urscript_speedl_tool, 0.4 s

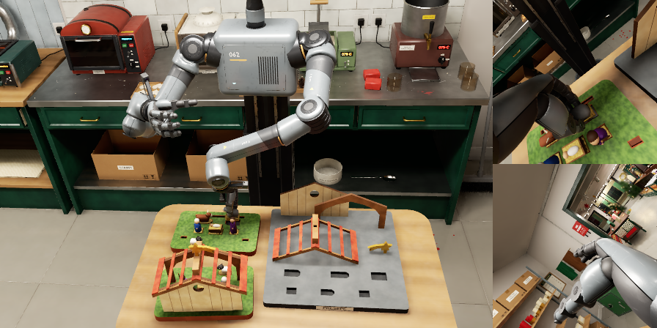R -211 649 1096, 94 -17 -29, -31 -13 -94, 96, tips 17 -13 122, 29 106 123, 6 107 125, -18 107 121. L -137 1171 1274, -2 97 -24, -12 -24 -96, 22, tips 16 -27 124, 25 -65 125, 6 -65 125, -13 -42 56. Base. Camera 1251, -4 60 80, 100 7 0

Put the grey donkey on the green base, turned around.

speedl(in_tool([0.000, 0.000, 0.000, 0.00, 0.00, 0.00]), a=5) # right
rq_move(0) # right
set_thumb([0.000, 0.000, 0.000]) # right
set_index([0.000, 0.000, 0.000]) # right
set_middle([0.000, 0.000, 0.000]) # right
set_ring([0.000, 0.000, 0.000]) # right
speedl(in_tool([-0.004, -0.018, 0.052, 0.00, 0.00, 0.00]), a=5) # left
rq_move(237) # left
set_thumb([0.000, 0.000, 0.000]) # left
set_index([0.000, 0.000, 0.000]) # left
set_middle([0.000, 0.000, 0.000]) # left
set_ring([0.000, 0.000, 0.000]) # left
set_base([0.000, 0.000, 0.000])
